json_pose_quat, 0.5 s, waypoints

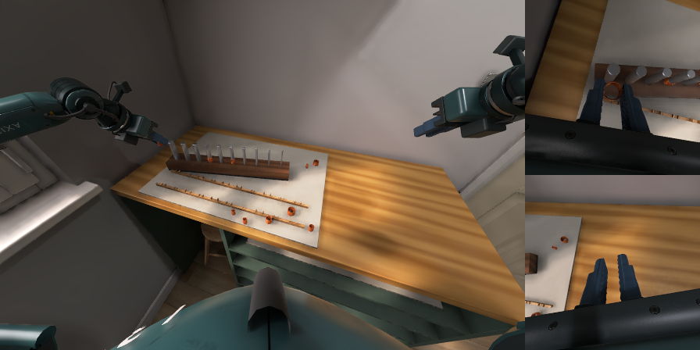R 473 -349 232, 64 0 -76, 0 -100 0, 15. L 576 331 136, 59 -17 -79, -27 -96 0, 21. Base. Head 1 42. Camera 113 2 417, 74 2 -67, 3 -100 0
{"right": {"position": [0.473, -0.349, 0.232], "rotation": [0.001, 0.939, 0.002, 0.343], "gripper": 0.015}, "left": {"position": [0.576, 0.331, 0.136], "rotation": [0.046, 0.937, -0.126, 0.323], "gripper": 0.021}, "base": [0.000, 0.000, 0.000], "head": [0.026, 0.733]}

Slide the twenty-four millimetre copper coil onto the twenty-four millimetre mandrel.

{"left": {"position": [0.606, 0.323, 0.134], "gripper": 0.000}}
